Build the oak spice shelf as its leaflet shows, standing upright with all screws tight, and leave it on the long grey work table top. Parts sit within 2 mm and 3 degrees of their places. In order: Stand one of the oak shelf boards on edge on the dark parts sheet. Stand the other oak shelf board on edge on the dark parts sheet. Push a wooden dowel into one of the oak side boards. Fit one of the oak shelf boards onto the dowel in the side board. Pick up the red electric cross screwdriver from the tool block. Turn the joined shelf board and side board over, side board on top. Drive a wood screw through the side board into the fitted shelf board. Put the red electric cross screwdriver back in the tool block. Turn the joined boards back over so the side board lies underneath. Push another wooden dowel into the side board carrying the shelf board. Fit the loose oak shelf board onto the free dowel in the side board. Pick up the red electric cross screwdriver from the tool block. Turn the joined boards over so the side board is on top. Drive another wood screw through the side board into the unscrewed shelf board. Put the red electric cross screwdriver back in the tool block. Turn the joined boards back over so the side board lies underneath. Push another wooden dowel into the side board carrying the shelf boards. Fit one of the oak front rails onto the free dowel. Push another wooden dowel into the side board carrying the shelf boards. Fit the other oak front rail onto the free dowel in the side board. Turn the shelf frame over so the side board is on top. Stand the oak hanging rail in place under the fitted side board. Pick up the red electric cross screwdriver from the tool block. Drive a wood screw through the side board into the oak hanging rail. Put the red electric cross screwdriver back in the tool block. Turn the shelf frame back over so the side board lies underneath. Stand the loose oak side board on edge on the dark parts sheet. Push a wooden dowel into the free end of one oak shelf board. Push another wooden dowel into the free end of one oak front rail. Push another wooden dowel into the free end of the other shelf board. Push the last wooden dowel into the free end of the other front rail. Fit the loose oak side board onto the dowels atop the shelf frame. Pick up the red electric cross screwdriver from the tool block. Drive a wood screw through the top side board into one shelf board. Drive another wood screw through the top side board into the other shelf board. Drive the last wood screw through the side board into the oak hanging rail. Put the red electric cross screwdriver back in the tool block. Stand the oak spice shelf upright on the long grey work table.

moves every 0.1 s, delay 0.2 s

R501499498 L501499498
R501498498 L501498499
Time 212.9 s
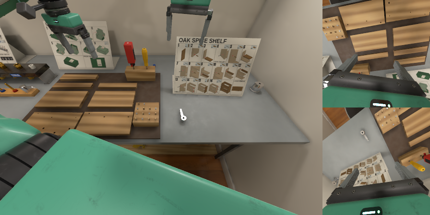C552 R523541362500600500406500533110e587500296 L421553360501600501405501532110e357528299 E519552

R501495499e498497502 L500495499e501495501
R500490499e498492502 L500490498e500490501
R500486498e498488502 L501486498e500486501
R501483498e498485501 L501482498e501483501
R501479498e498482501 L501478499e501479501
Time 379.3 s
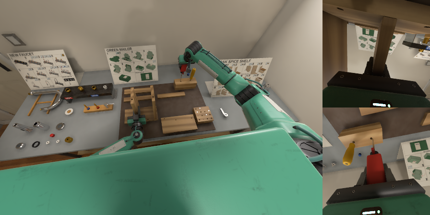C558 R542632426493586551401500486042e604599326 L458658351486504599401501486018e392640242 E491558

R502507500
R500507499
R500505498
R500502498
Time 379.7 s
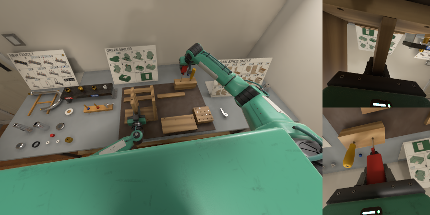C558 R544635427492585552401499487042e604600325 L458658351486504599401501486018e392640242 E491558

R501500498
hold
hold
hold
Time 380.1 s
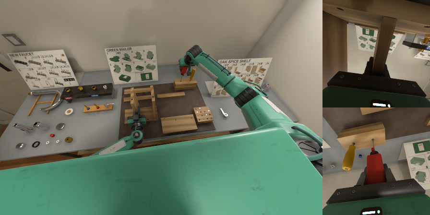C558 R544637427492585552401499487042e604601325 L458658351486504599401501486018e392640242 E491558

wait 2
R499498498
hold
R499498498
hold
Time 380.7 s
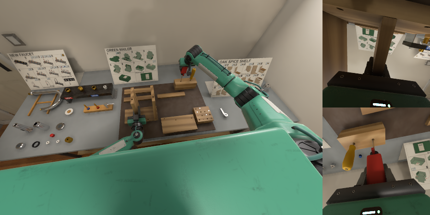C558 R544637427492585552401499487042e604601325 L458658351486503599401501486018e392641242 E491558

hold
R500502499
R500507499
R500515498
R500519498
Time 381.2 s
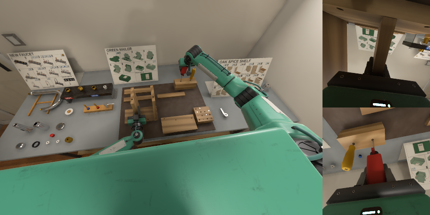C558 R543638427492585552401499487042e604601325 L458658351486503599401501486018e392641242 E491558

R500519498
R500516498
R500511498
R500507498
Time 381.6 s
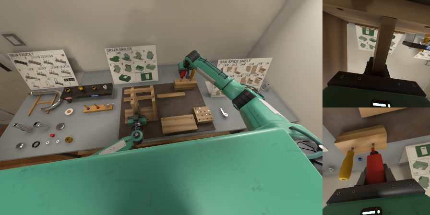C558 R543646427492585552401499487042e603604323 L458658351486503599401501486018e392641242 E491558

R500503499
R500502499500500500533
hold
hold
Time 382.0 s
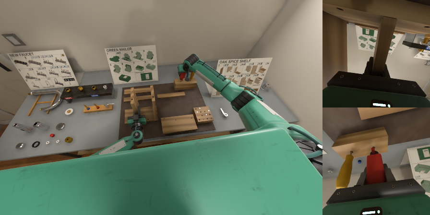C558 R543650427493585552401500486042e602606323 L458658351486503599401501486018e392641242 E491558

hold
hold
hold
hold
